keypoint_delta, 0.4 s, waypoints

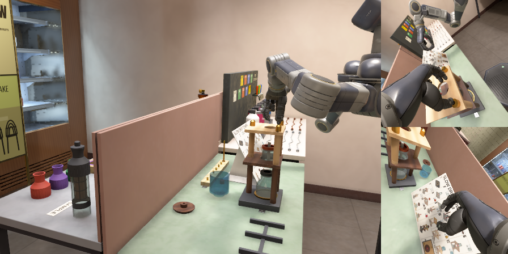R 421 265 1500, -1 100 0, -94 -1 -33, 35, tips 15 22 125, 24 72 125, 6 71 126, -10 40 65, -21 40 59. L 343 205 1127, 0 100 0, -30 0 -96, 51, tips 15 -13 124, 23 -79 125, 6 -80 125, -10 -40 66, -21 -40 59. Base. Camera 559, 0 21 98, 100 -1 0

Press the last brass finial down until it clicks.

R499501501496499498504499501t500499500i500500500m500500500r500500500l500500500 L499510500500501505498500496t500500500i500500500m500500500r500500500l500500500 B500500500
